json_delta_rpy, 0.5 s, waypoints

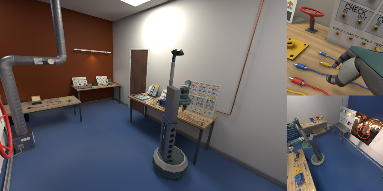R 355 379 850, -15 34 -93, 93 36 -2, 14, tips 15 26 124, 15 67 126, 6 43 74. Base. Camera -883 -1442 1711, 24 93 -28, 97 -23 5

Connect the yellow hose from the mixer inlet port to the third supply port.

{"arm": {"position": {"x": 15.5, "y": 20.3, "z": -17.0}, "rotation": {"roll": -0.4, "pitch": -0.2, "yaw": 0.5}, "thumb": {"thumb_x": 0.1, "thumb_y": -0.4, "thumb_z": -0.2}, "index": {"index_x": -0.1, "index_y": 0.5, "index_z": -0.3}, "middle": {"middle_x": 0.2, "middle_y": 0.3, "middle_z": -0.6}}, "base": {"forward": 0.2, "left": 0.0, "turn_left": 0.0}}
